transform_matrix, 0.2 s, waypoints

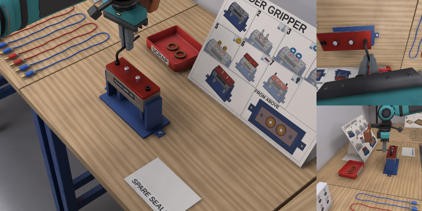R 578 128 161, 1 -1 -100, -18 98 -2, 5. Camera -19 -731 956, 45 55 -70, 77 -63 0
matrix: -0.984 -0.177 0.013 0.578 -0.178 0.984 -0.013 0.128 -0.010 -0.015 -1.000 0.161; gripper: 0.005

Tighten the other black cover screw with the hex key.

matrix: -0.997 -0.074 0.011 0.579 -0.074 0.996 -0.040 0.113 -0.008 -0.041 -0.999 0.159; gripper: 0.000
